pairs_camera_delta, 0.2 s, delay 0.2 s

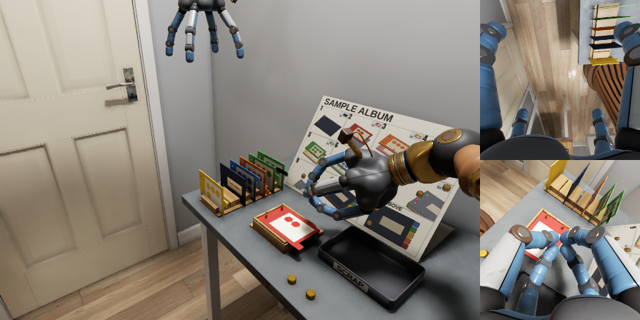R 167 74 672, -66 30 69, 73 3 69, 10, tips 0 -15 176, 14 0 175, 0 14 175, -16 0 175. L -107 -320 875, 0 90 44, 97 10 -21, 195, tips 0 110 179, 110 0 179, 0 -110 179, -110 0 179. Base. Camera 496, 0 -89 -45

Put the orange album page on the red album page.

R: position x=-16 y=-20 z=+27 rotation rx=+12.6 ry=-0.2 rz=-10.8 grip=+12 thumb thumb_x=+0 thumb_y=-5 thumb_z=+3 index index_x=+7 index_y=+0 index_z=+4 middle middle_x=+0 middle_y=+7 middle_z=+4 ring ring_x=-5 ring_y=+0 ring_z=+4 | L: position x=+0 y=+0 z=+0
